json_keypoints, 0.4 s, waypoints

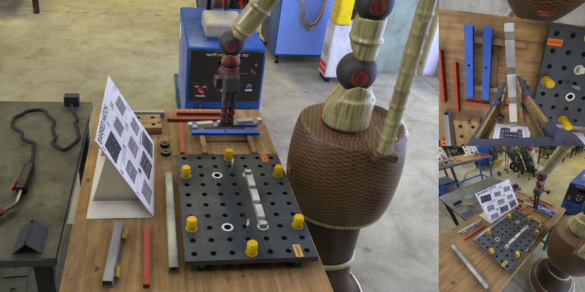R 430 -92 133, -1 -1 -100, -15 99 -1, 19. Base. Camera 695 1383 933, -14 -84 -52, -99 12 7
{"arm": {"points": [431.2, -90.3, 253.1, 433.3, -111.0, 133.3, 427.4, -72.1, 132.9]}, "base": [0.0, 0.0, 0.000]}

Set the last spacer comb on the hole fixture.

{"arm": {"points": [491.7, 31.4, 261.3, 496.2, 22.8, 141.3, 484.1, 38.7, 141.3]}}
